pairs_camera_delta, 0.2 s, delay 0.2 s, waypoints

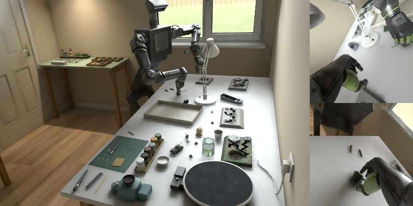R 199 -97 2104, 7 91 41, -13 -40 91, 21, tips 15 22 124, 15 71 125, 6 44 74, -10 40 66, -22 39 60. L 384 -272 2192, 7 91 41, -33 -37 87, 17, tips 15 -24 124, 15 -69 125, 6 -43 74, -10 -40 66, -21 -39 59. Base. Camera 1567, -7 -91 -41

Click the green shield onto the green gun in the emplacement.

R: position x=+0 y=+0 z=+0 rotation rx=+0.0 ry=+0.1 rz=+0.0 grip=-7 thumb thumb_x=+0 thumb_y=+5 thumb_z=+0 index index_x=+0 index_y=-4 index_z=+0 middle middle_x=+0 middle_y=+0 middle_z=-1 ring ring_x=+0 ring_y=+0 ring_z=+0 little little_x=+0 little_y=-1 little_z=-1 | L: thumb thumb_x=+0 thumb_y=+0 thumb_z=+0 index index_x=+0 index_y=+0 index_z=+0 middle middle_x=+0 middle_y=+0 middle_z=+0 ring ring_x=+0 ring_y=+0 ring_z=-1 little little_x=+0 little_y=+0 little_z=+0 | base forward=+0 left=+1 turn_left=+0.0
